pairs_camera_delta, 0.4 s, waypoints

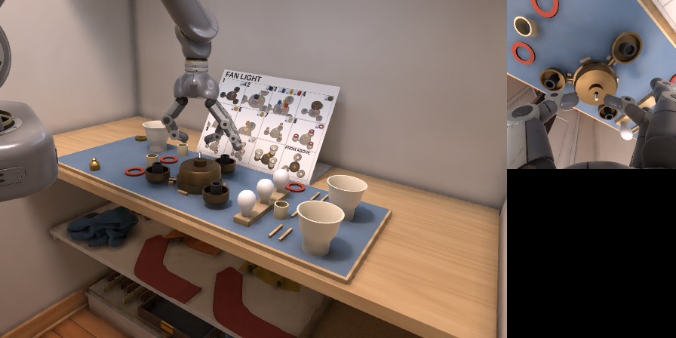R -149 -72 975, -5 95 31, 100 4 4, 40, tips 0 -33 158, 30 107 170, 0 30 160, -30 108 170. Base. Camera 440, 6 -92 -38

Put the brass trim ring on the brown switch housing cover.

position x=-53 y=-35 z=+65 rotation rx=+3.6 ry=-42.9 rz=-16.9 grip=+3 thumb thumb_x=+0 thumb_y=-2 thumb_z=+0 index index_x=+0 index_y=+17 index_z=-12 middle middle_x=+0 middle_y=+2 middle_z=+0 ring ring_x=+0 ring_y=+16 ring_z=-12
